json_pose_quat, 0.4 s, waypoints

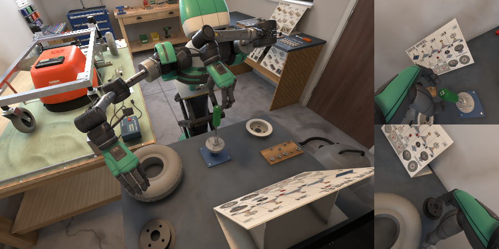R 599 -460 190, 0 0 -100, 89 46 0, 96, tips 15 -10 124, 21 99 126, 4 104 126, -12 104 122, -28 102 103. L 497 -119 308, 0 -1 -100, -96 -29 0, 41, tips 15 -18 124, 24 -74 125, 6 -75 125, -10 -40 66, -22 -39 59. Base. Camera 950 -368 690, -70 19 -69, 33 94 -7
{"right": {"position": [0.599, -0.460, 0.190], "rotation": [0.001, -0.518, -0.856, 0.000], "gripper": 0.096, "thumb": [0.015, -0.010, 0.124], "index": [0.021, 0.099, 0.126], "middle": [0.004, 0.104, 0.126], "ring": [-0.012, 0.104, 0.122], "little": [-0.028, 0.102, 0.103]}, "left": {"position": [0.497, -0.119, 0.308], "rotation": [0.005, 0.804, -0.595, 0.004], "gripper": 0.041, "thumb": [0.015, -0.018, 0.124], "index": [0.024, -0.074, 0.125], "middle": [0.006, -0.075, 0.125], "ring": [-0.010, -0.040, 0.066], "little": [-0.022, -0.039, 0.059]}, "base": [0.000, 0.000, 0.000]}

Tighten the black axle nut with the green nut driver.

{"right": {"thumb": [0.015, -0.010, 0.123], "index": [0.021, 0.103, 0.125]}, "left": {"position": [0.497, -0.119, 0.295], "gripper": 0.034, "thumb": [0.015, -0.023, 0.124], "index": [0.024, -0.073, 0.125], "middle": [0.006, -0.074, 0.126], "ring": [-0.010, -0.040, 0.065], "little": [-0.021, -0.040, 0.059]}}
